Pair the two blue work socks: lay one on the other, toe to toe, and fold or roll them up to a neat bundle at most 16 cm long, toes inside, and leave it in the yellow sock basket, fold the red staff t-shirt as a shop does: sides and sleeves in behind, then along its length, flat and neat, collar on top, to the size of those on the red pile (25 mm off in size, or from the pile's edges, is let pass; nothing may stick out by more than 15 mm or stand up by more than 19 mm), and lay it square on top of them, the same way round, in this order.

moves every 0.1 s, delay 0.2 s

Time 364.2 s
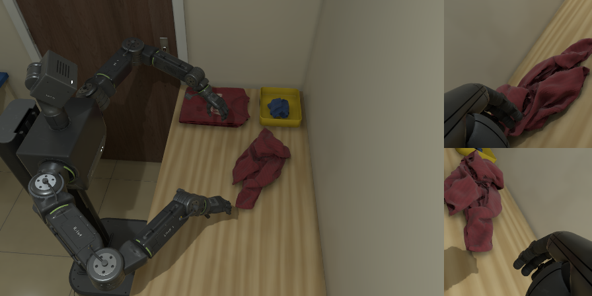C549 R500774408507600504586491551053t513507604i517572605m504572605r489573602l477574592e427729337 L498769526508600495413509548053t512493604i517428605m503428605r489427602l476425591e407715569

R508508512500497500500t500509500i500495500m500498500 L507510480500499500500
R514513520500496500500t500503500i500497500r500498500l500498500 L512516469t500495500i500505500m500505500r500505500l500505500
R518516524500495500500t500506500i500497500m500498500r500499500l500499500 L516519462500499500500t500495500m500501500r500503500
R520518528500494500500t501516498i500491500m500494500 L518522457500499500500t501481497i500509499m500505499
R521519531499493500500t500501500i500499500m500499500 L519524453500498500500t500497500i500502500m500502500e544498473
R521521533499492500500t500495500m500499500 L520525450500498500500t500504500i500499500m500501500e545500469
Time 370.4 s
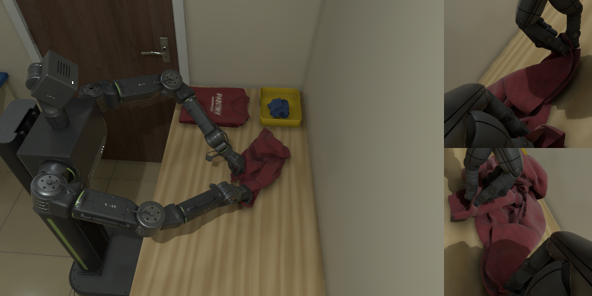C549 R524803441506600504572493569000t513524604i517536603m504536604r489538602l477539592e446744381 L520803476507600497410508544000t513468605i518457606m502457605r489460603l477460592e448726534

R493464480503504497500 L499464514499500497500
R491462473503506496500 L499461517498500496500
R490460469504507496500 L499460520497500495500
R489460466504508495500 L498460522497500494500e484483521
R489460465505508495500t505540478 L499461523497500494500e483484521
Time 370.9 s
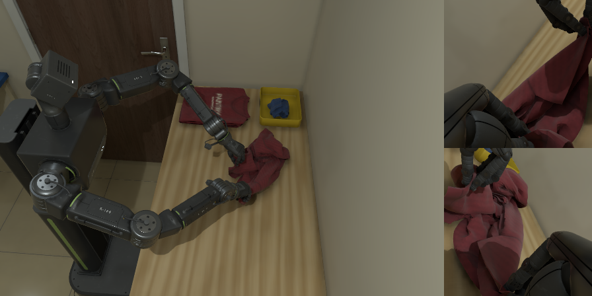C549 R522789434509599507575488565000t513524604i517537603m504536604r489538602l477539592e444736366 L520789481511599495411512543000t513468605i518457606m503457605r489460603l477460592e443719542

R490462465505508495500 L499462522497500494500e483484519
R490464466504508495500 L499464521497500494500
R491469469503507495500 L499468519497500494500
R492472474503506496500 L499472517498500495500
R494479482502504497500 L499480512498500497500
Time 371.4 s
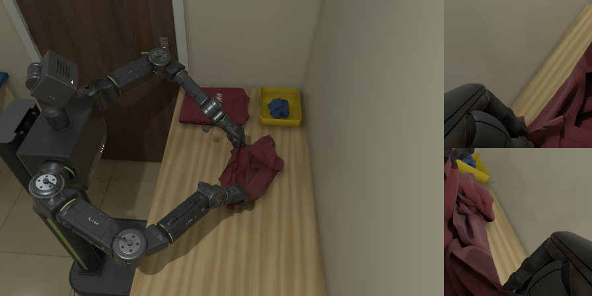C549 R519773420518598512581478554000t513525604i517537604m504536604r489538602l477539592e437731349 L520773490520598490412522543000t513468605i518457606m503457605r489460603l477460592e435713551

R496488490 L499488507
R498495496
hold
hold
hold
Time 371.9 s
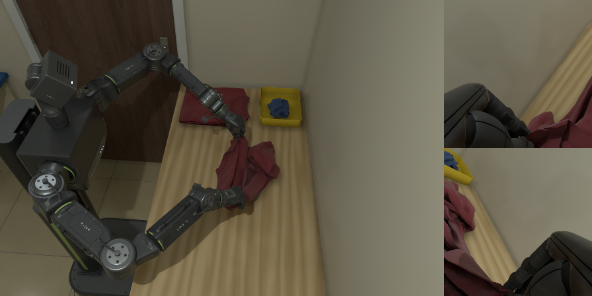C549 R517767414522597513583474550000t513525604i517537604m504536604r489538602l477539592e434729345 L521767494523597488413526542000t513468605i518457606m503457605r489460603l477460592e432711553

hold
hold
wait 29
R497491495501501499500e498493496 L498490501500500498500
R496481490502502497500 L498481503499499496500
R495472485503503495500 L497472506498499495500
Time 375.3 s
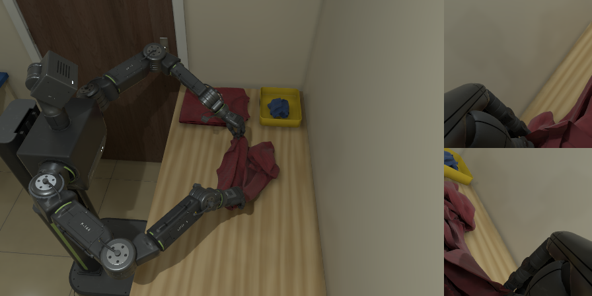C549 R518767414522597513583474550000t513525604i518538604m504537604r489538602l477539592e434729344 L521767494523597488413526542000t513468605i518457606m503457605r489460603l477460592e432711554

R494466482503504494500 L496467507497498494500
R493462480504504494500 L496462508497499493500
R493459478504504493500 L497459509496498493500e487491509
R493456476504504492500 L496456510496498492500e486490509
R492455475504505492500 L496454510496498492500
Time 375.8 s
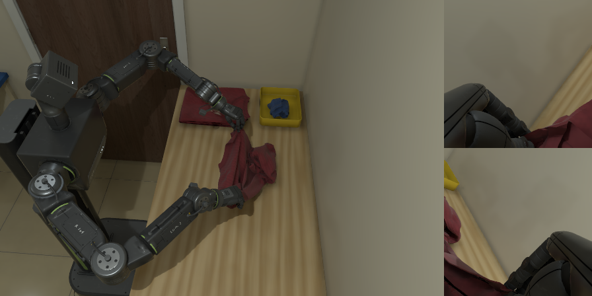C549 R516752407531594516583465544000t513525604i518538604m504537605r489538602l477539592e428724337 L520753498532593485415536539000t513468605i518457606m503457605r489460603l477460592e426709558

R492453475504505492500 L496452510496498491500
R492452475504505491500 L496451510496498491500
R492452476504505491500 L496452510496498491500
R492452477504504491500 L496452509496498491500
R492453479504504491500 L496453508497499491500
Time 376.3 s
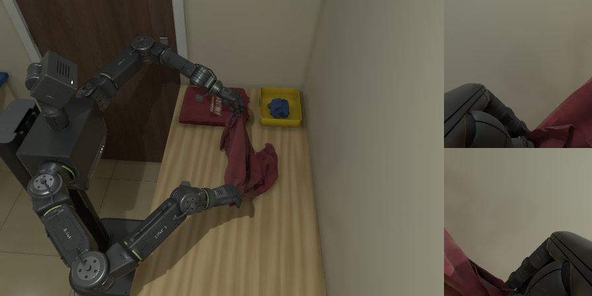C549 R514735398542589519581454537000t513526604i518538604m504537605r489538602l477539592e421720330 L519735501543588481419547535000t513468605i518457606m503457605r489460603l477460592e420706562

R493455480504504491500e486487491 L496455508497499491500
R493456481503505491500e489489493 L496456507497499491500
R493457483503504491500e491489495 L496456506496498491500
R493456484503504491500 L496455505496498491500
R493455484503504491500 L496455505496498491500e495492501
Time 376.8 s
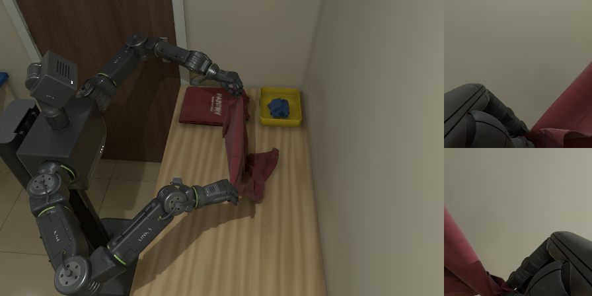C549 R512715389555581520576442528000t513526604i518538604m503537605r489538602l477539592e415715326 L519715505554581478425559531000t513468605i518457606m503457606r489461602l477460592e416704564

R493454484503504490500m502489493 L496454505496499490500e496491500
R493454484503505490500i496477486 L496454506496499490500
R493454485503505489500 L496454506496499489500
R493454485503505489500 L496454505496498489500
R493455485503504489500 L496455505496498490500
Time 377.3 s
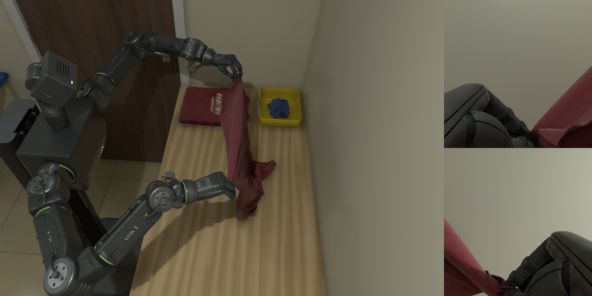C549 R510696383566572520569431521000t514528603i518539605m503536604r489538602l477539592e412712325 L518696506565571474433570525000t513468605i518457606m503457606r489461602l477460592e414702564

R494456485502504490500 L496456505497498490500
R494457486502504490500 L496457505497498490500
R494460486502504491500 L496460505497499491500
R494463487502504491500 L497462505497499491500e501491497
R495465488501504492500 L497465506497499492500
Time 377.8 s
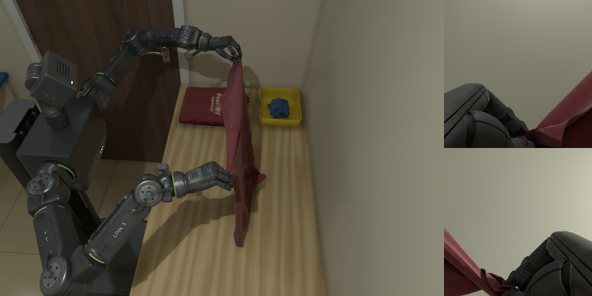C549 R508677377577560519559420514000t514529603i518540605m503535604r489538602l477539592e411709325 L517677508575560472444580520000t514468605i518457606m503457606r489462602l477460592e414699563

R495469489501503492500 L497469505498498493500
R496474490501503493500e500494501 L497474506498498494500
R496482492e498494500 L498482505
Lt504460472
hold
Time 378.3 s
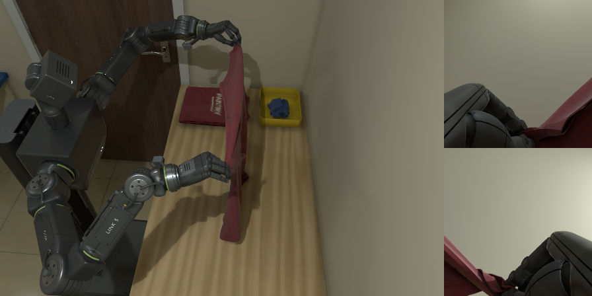C549 R507664374584551517550414510000t514529603i518540605m503536604r489538602l477539592e411706325 L516664509581551471452586517000t516465604i519455606m503459605r490462602l477460592e414696562

hold
hold
R499500497
Lt503462473
hold
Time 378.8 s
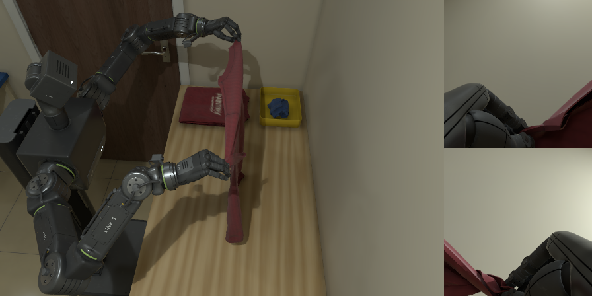C549 R507662373585550517549413509000t514529603i518540605m503536604r489538602l477539592e411706325 L516662509582550471453587516000t517463604i519453607m503460604r490462602l477460592e414696562

R499500497
hold
hold
hold
hold
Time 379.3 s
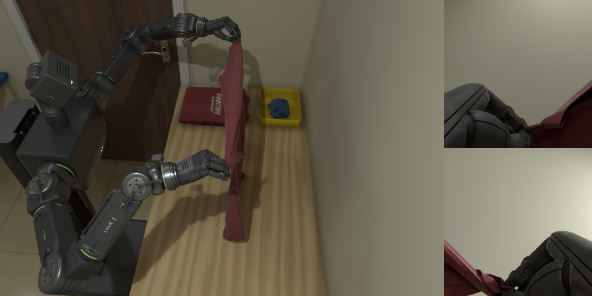C549 R507662373585550517549413509000t514529603i518540605m503536604r489538602l477539592e411705325 L516662509582550471453587516000t517463604i519453607m504461604r490462602l477460592e414696562

hold
hold
hold
hold
hold
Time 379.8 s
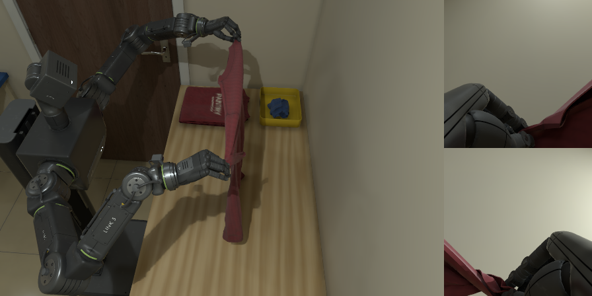C549 R507662373585550517549413509000t514529603i518540605m503536604r489538602l477539592e411705325 L516662509582550471453587516000t517463604i519453607m504461604r490462602l477460592e414696562

hold
hold
hold
hold
hold
hold
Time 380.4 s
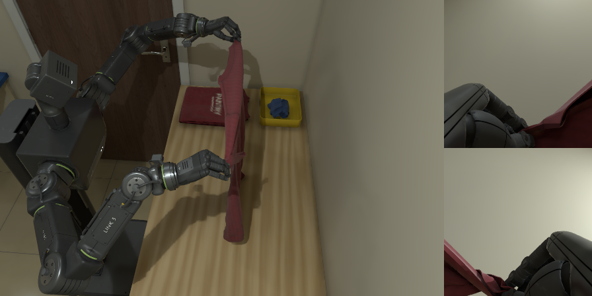C549 R507662373585550517549413509000t514529603i518540605m503536604r489538602l477539592e411705325 L516662509582550471453587516000t517463604i519453607m504461604r490462602l477460592e414696562

hold
hold
hold
hold
hold
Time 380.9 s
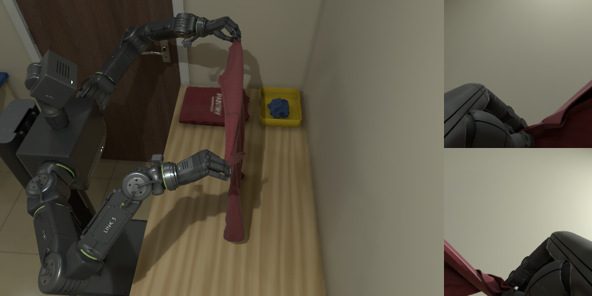C549 R507662373585550517549413509000t514529603i518540605m503536604r489538602l477539592e411705325 L516662509582550471453587516000t517463604i519453607m504461604r490462602l477460592e414696562

hold
hold
hold
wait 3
R499500502 L499500498
R499500505 L499500494
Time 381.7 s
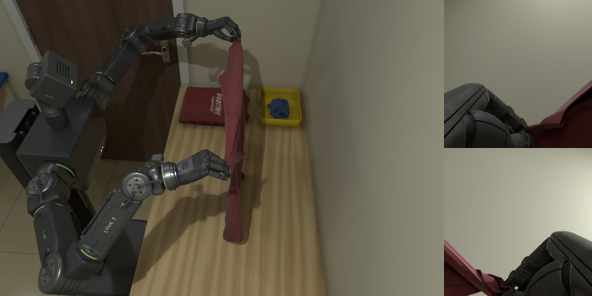C549 R507662373585550517549413509000t514529603i518540605m503536604r489538602l477539592e411705325 L516662509582550471453587516000t517463604i519453607m504461604r490462602l477460592e414696562

R499500505
L499501498
L499501500500500499500
L498500501
hold
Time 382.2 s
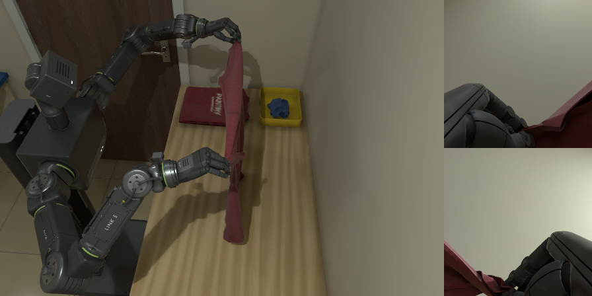C549 R507662375585550517549413509000t514529603i518540605m503536604r489538602l477539592e412705326 L516662507582550471453587516000t517463604i519453607m504461604r490462602l477460592e415696562

hold
L499500501
hold
hold
hold
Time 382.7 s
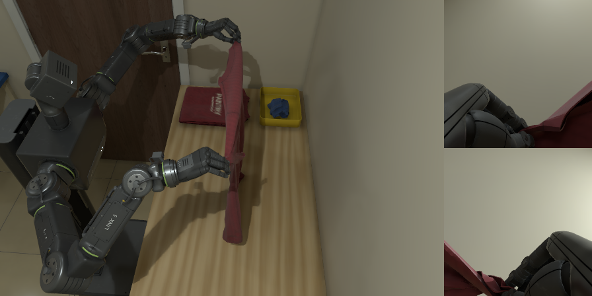C549 R507662375585550517549413509000t514529603i518540605m503536604r489538602l477539592e412705326 L516662507582549471454587516000t517463604i519453607m504461604r490462602l477460592e415696562

hold
hold
hold
hold
hold
hold
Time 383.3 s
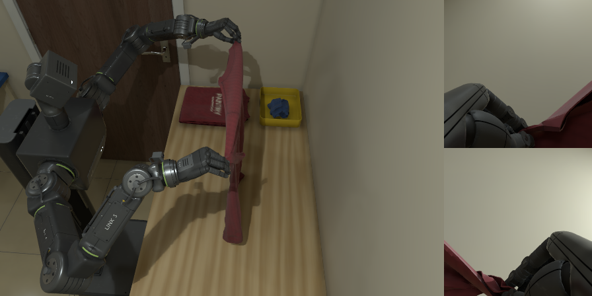C549 R507662375585550517549413509000t514529603i518540605m503536604r489538602l477539592e412705326 L516662507582549471454587516000t517463604i519453607m504461604r490462602l477460592e415696562

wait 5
R508501502 L507500504
R517501506499500501500 L517501507501499501500
R528502510 L528502511501499502500
R535502513499501502500 L535502514
R541502515499501502500 L540502516500500502500
R543501516 L543501517
R545501517499500501500 L545501518501499501500
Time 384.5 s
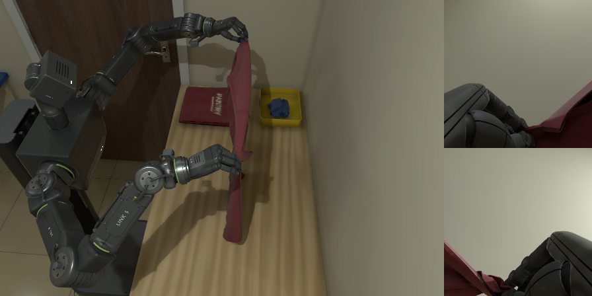C549 R516662379584552517551414510000t514529603i518540605m503536604r489538602l477539592e421704332 L526662510581551471452586517000t517462604i519452607m504461603r490462602l477460592e421693557

R545502517499500502500 L546501518501499501500
R545502516e529488536 L545501517501499502500
R542503515499501502500 L543502516501499502500
R537503513499501502500 L538502514501499502500
R531502511499501502500 L532503512
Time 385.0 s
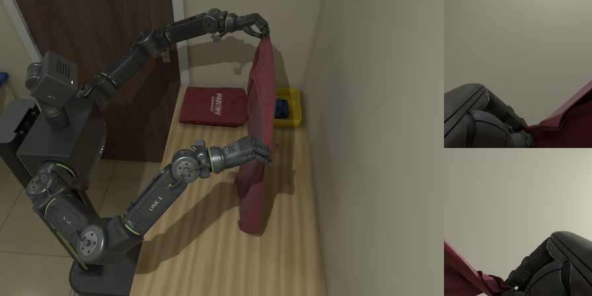C549 R536663386582554517553416511000t514529603i518540605m503536604r489538602l477539592e434700346 L545663517579554472449584518000t517462604i519452607m504462603r490462602l477460592e435693545

R523502508499501502500 L524504509501499502500
R515503505499501502500 L515506506501499502500
R506506502499501502500 L506508502501499502500
R499509500499501502500 L498510501501499502500
R493514500499500503500 L492514501502499503500
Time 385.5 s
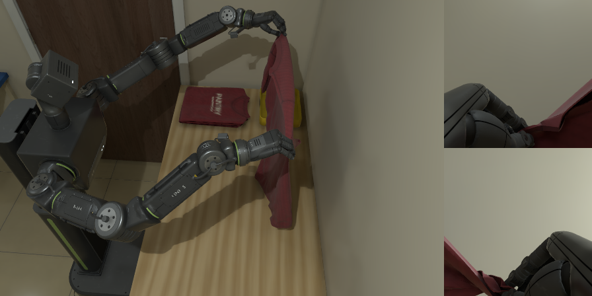C549 R548665391580558516557418511000t514529603i518540605m503535604r489538602l477539592e439697356 L557665522577557472446582519000t517462604i519452607m504462603r490462602l477460592e446691528

R488520501499500503500 L487520502502499503500
R484527501499500504500 L483527502502499503500e482515538
R481533500499500504500 L479533502501500504500e478515540
R478538500499500504500 L476538501501500504500e475514539
R476542500499500504500 L474542501501500504500
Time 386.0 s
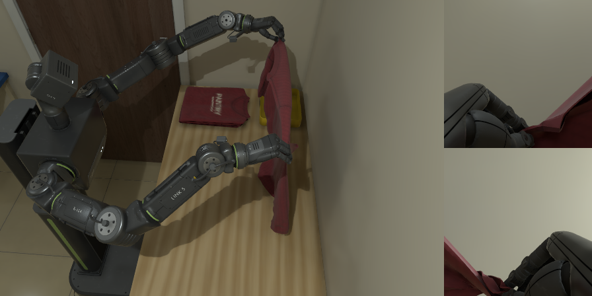C549 R544672392578561515560421511000t514529603i518540605m503535604r489538602l477539592e437702351 L554672522576560475443580520000t517462603i519452607m504462603r490462602l477460592e440696541

R473546500499500505500e485523475 L472546501501501504500
R472549500499500505500e483522475 L470548502501501505500
R470551500499500505500 L468551502501501505500
R469552501499500505500 L467552501502500505500
R469553501499500506500 L467553501502501505500
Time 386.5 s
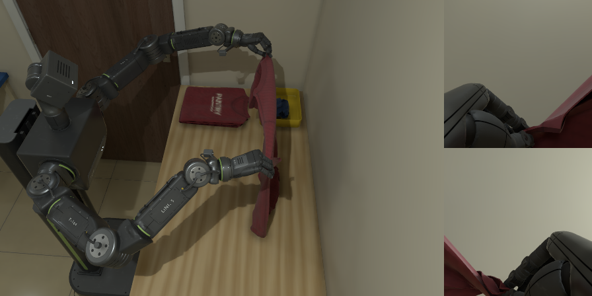C549 R534690392575565514564424512000t514529603i518540605m503535604r489538602l477539592e431711340 L544690523572565475439576521000t517462603i519452607m504462603r490462602l477460592e427702556

R469554501499500506500 L467553501502501506500
R469554501499500506500 L468554501501501506500
R470553501498499506500 L468552501501500506500
R471550501498499506500 L469551500502500506500
R472548500498500506500e482515488 L471548500502500506500
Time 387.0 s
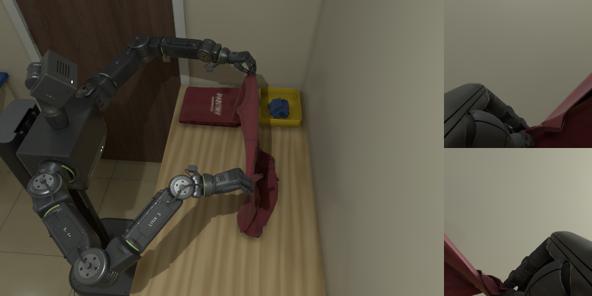C549 R520714393570571513569429513000t514529603i518540605m503535604r489538602l477539592e423722332 L530714524567570477433571523000t517462603i519452607m504462603r490462602l477460592e415709565

R473547499499500506500e483511489 L472547499502501506500
R473546497499500507500e482511489 L472546497502501506500e482511508
R473546494499500507500e480511489 L472546494502500506500
R472546491498500508500 L471546491502500507500
R471547487498500508500 L470547487502500508500
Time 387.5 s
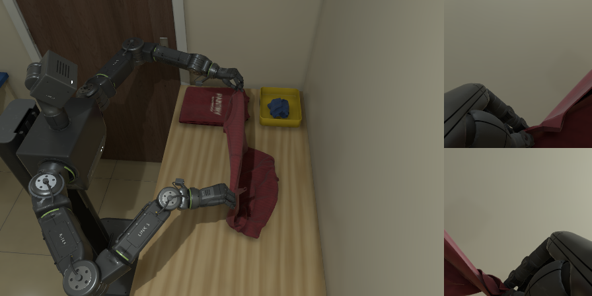C549 R510732393564576512574435514000t514529603i518540605m503535604r489538602l477539592e415728327 L520732524562575479429566525000t517462603i519452607m504462603r490462602l477460592e407715569

R470548485498500508500 L470547484503501508500
R471547482498500508500 L470547482503500508500
R471547480498500509500 L470547481503500508500
R472545479498500508500 L471545479502500507500
R473545478498500508500 L472544478502500507500
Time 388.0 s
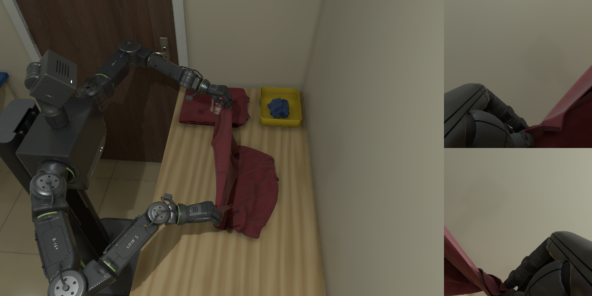C549 R499752388556582511581443515000t514529603i518540605m503535604r489538602l477539592e404731322 L508752518554582482422557527000t517461603i519452607m504463603r490462602l477460592e402719570

R475543478498500508500 L474542478502501507500
R477542478499500507500 L476542478502501507500
R478540477499500507500 L478540478502500506500
R479539476499500506500 L479540477502500506500
R480539474498500506500 L479539475502500506500
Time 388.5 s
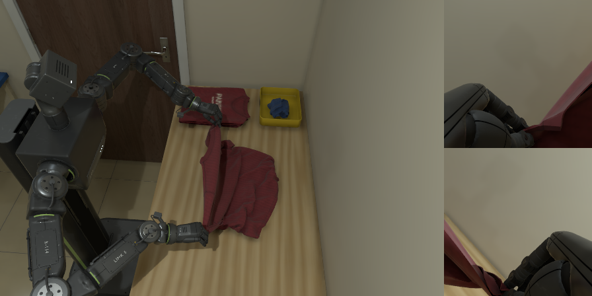C549 R488771378547588509586452516000t514529603i518540605m503535604r489538602l477539592e393732318 L497771509545588484417548529000t517461603i519452607m504463603r490462602l477460592e404723570

R481537474498500506500 L481536475502500505500
R486527480 L485526481501500504500
hold
hold
hold
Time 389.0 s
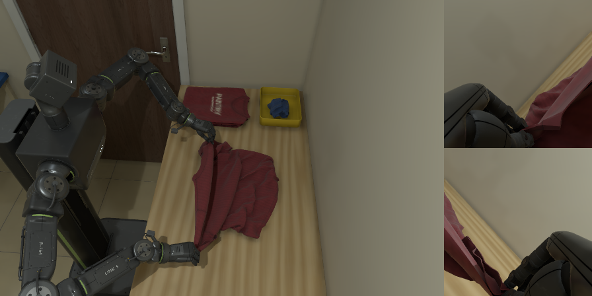C549 R482784370541591508589458517000t514529603i518540605m503535604r489538602l477539592e387731317 L491784500540591486414542530000t517461603i519452607m504463603r490462602l477460592e409728568

hold
R498501498
hold
R496505495 L496504497
R492516486499500502500 L491516487501500502500e511505495
R487527476499500504500 L486527478501500503500
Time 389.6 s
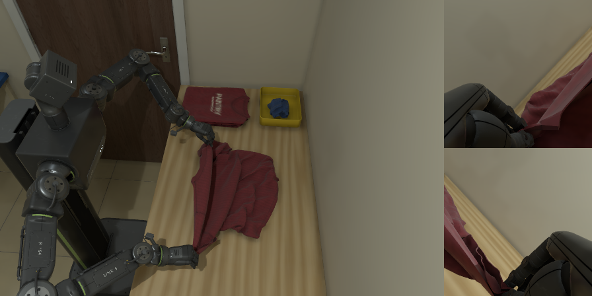C549 R481785369541591508589458517000t514529603i518540605m503535604r489538602l477539592e386731317 L491785500540591486414542530000t517461603i519452607m504463603r490462602l477460592e409728567

R484534470499500505500 L484533472502500504500
R483535468499500505500 L483534469502500505500
R483534469499500505500 L483533469502500505500
R484532469498500504500 L483531471501500504500
R485530471498500504500 L484529473501500504500
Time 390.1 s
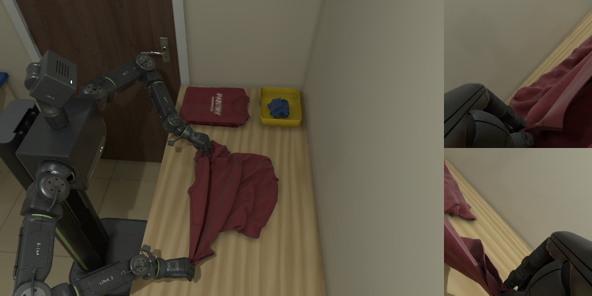C549 R476796359536593507591463517000t514529603i518540605m503535604r489538602l477539592e382730316 L486796490535593488412537530000t517461603i519452607m504463602r490462602l477460592e417735562

R486528474499500504500 L486527476501500503500e518518482
R487525477499500504500 L487524479501500503500
R489520481 L489519483501500503500
R492513487 L492512490
R495506494499500501500
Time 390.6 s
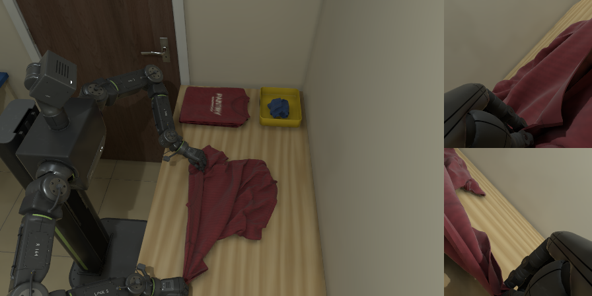C549 R471808348531595506593468518000t514529603i518540605m503535604r489538602l477539592e380731316 L480808478531595490411532531000t517461603i519452607m504463602r490462602l477460592e424742555

hold
hold
R498501499
hold
hold
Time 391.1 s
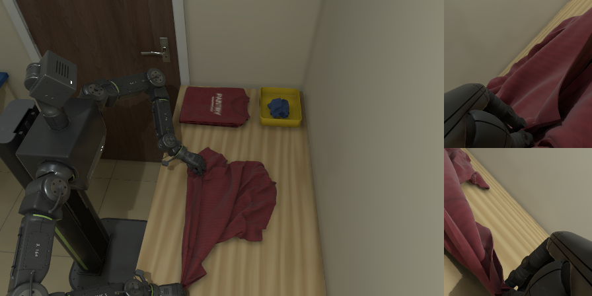C549 R470810347530595506593469518000t514529603i518540605m503535604r489538602l477539592e380731316 L479810477530595490410531531000t517461603i519452607m504463602r490462602l477460592e425743554

B493499500
B479498500
Li495532483 B464496499
B454495499
B453495499
B460496499
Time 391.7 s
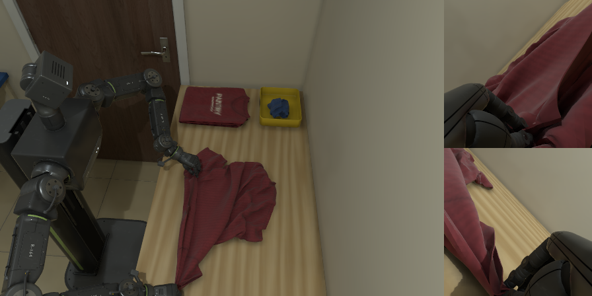C549 R460810346530595506594469518000t514529603i518540605m503535604r489538602l477539592e365731315 L469810476529595490410531531000t517461603i519452607m504463602r490462602l477460592e411743554

B474498499
hold
hold
hold
hold
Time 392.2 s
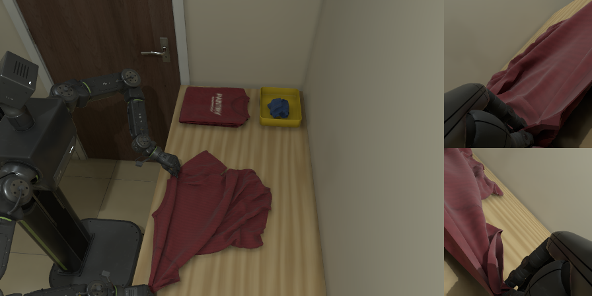C549 R443809345531595506593469517000t514529603i518540605m503535604r489538602l477539592e354731315 L453809475530595490411532532000t517461603i519452607m504464602r490462602l477460592e400743553

hold
hold
hold
hold
R500500500500500500500 L500500501500500500500
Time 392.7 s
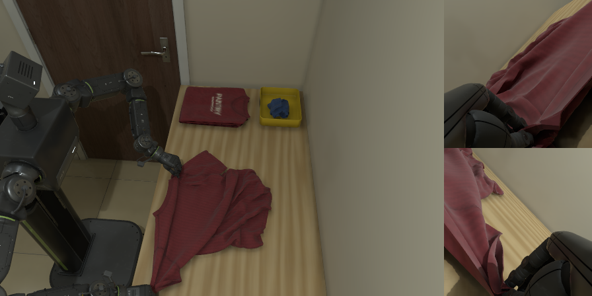C549 R444809345531595506593469517000t514529603i518540605m503535604r489538602l477539592e354731315 L454810475530595490410531531000t517461603i519452607m504464602r490462602l477460592e400743553

hold
hold
R498500500
hold
hold
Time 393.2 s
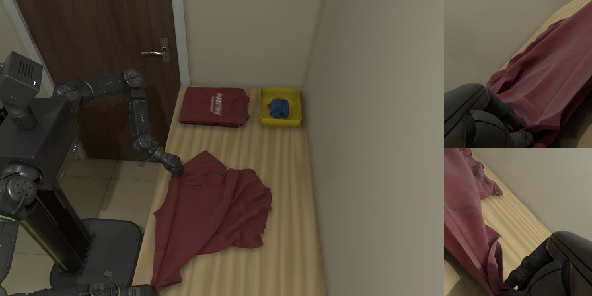C549 R445809345531595506593469517000t514529603i518540605m503535604r489538602l477539592e354731315 L454810475530595490410531532000t517461603i519452607m504464602r490462602l477460592e400743553

L498500501
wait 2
R497501500 L495500495
R496502500 L493501488
R495504500 L490502481
R495504500 L488502477
R495505500 L486502474
R495504501 L486502473
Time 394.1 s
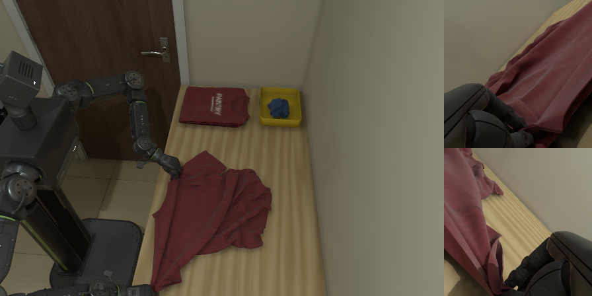C549 R444810345531595506593469517000t513529603i518540605m503535604r489538602l477539592e354731315 L453810471530595490410531531000t517461603i519452607m504464602r490462602l477460592e402746550

R496504501 L488502475e512511482
R496503501 L490502479
L493501487
hold
hold
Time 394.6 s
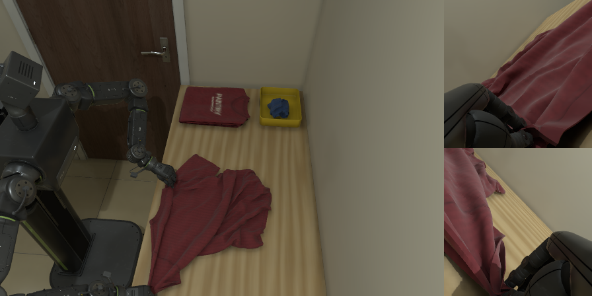C549 R443812345531595506593469517000t513529603i518540605m503535604r489538602l477539592e353732315 L448811460530595490410531531000t517461603i519452607m504464602r490462602l477460592e406751543

hold
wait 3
R499500501 L500500501
R499500502
hold
hold
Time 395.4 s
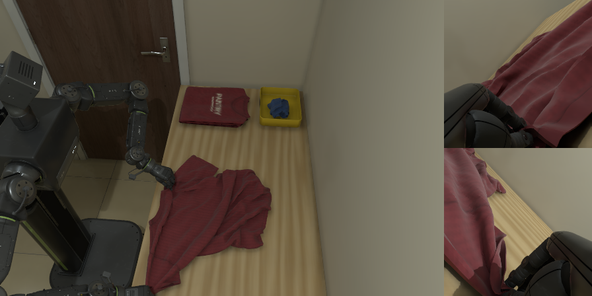C549 R443812345531595506593469517000t513529603i518540605m503535604r489538602l477539592e353732315 L448811460530595490410531532000t517461603i519452607m504464602r490462602l477460592e407751543

hold
Rt505535479i496477486m502492494l500501500 Lt502466475i495531484m500505497
Rt503526487i498487493m501500498r499507501l498505501 Lt500477486i497521491m500497500r499493501l498494501
Rt500504498i500509500m500514501r498518501l498517502 Lt497504499i499500498m499486502r499485501l498482502
R499499500t499485502i500523501m500526502r500525500l500526500 Lt495524502i499486499m499477503r498475501l499476501
Rt500481502i500521500m500523501r501520499 Lt495528501i499482498m499472503r500482500l501482499
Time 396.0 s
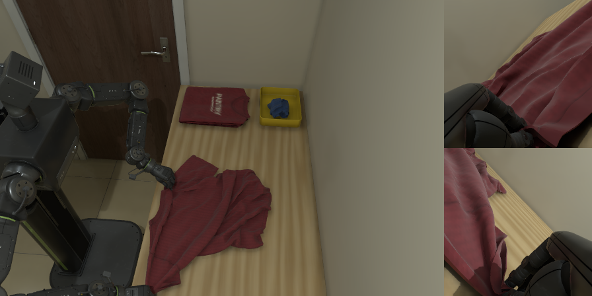C549 R443812346531595506593469517000t513530603i518541605m504538604r489542603l475542592e353732315 L448811460530595490410531532000t517461603i519451607m504462602r489459602l476457592e407751543

Rt500481502i499520499m500516500l502511498 Lt496528501i499483498m500477501r502491499
Rt500492500i500508499m500508499r501505500l501505499 L499500501t499511500i499493499m500491500r502494499l502494499
Rt500498500i500503500m500504500 Lt500505500m500499500
Lm500503500r500496500
Lt500501500
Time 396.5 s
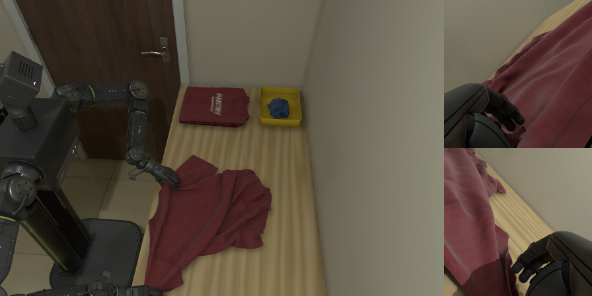C549 R443812345530595506593469517040t513513604i518566605m504564605r489565602l476567592e353732315 L448811460530595490410531532043t512488604i517434605m503432605r490437602l476434592e406751543

Ri500499500
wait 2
R496496500 L496496501
R492492499t499499500 L492493502
R488487498 L489489503t501500500
R485484498 L487487504500499500500
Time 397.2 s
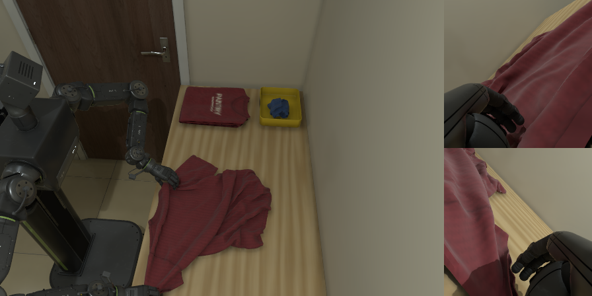C549 R442811345530595506593469517040t513513605i518565605m504565605r489566603l476568592e353731315 L447810460529595490410531532041t512488604i517434605m503434605r490434602l477433592e406751544

R485483499t500501500 L487485505t500499500
R487483499 L489485506
R490484503 L493485510500500501500
R492484510500501501500 L496485516
R495483520500502502500 L499484526500499502500e488478522
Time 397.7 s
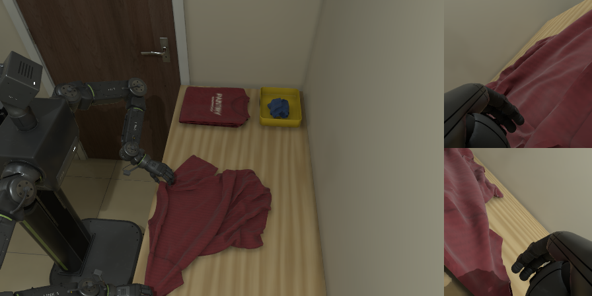C549 R436804345531595506593469517040t512513605i518565605m504565605r489566603l476568592e348723314 L442805462529595490410531531040t513487604i517434605m503434605r490434602l477433592e404749547

R496482528499502503500 L500483536501499503500
R497482535499503504500 L502483545501498504500
R498483540499503505500 L502483549502498504500
R498484541499503505500 L503484551502497504500
R498485540499503505500 L502484549501498504500
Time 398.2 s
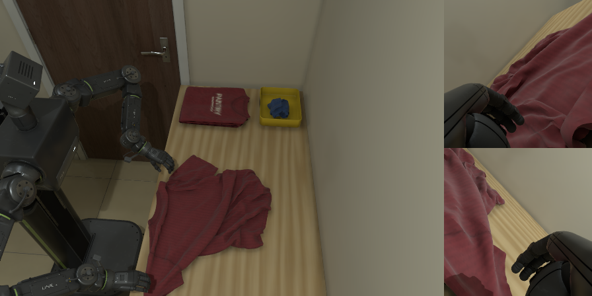C549 R435797358526596503596474513039t512514605i518565605m504565605r489566603l476568592e349722314 L443797479525597492408526529040t513487604i517434605m503435605r490434602l477433592e395738559

R498487536500503505500 L502486544501498504500
R498489530500502504500 L502488537501498503500
R499492520 L501492524
L500496512500499501500
hold
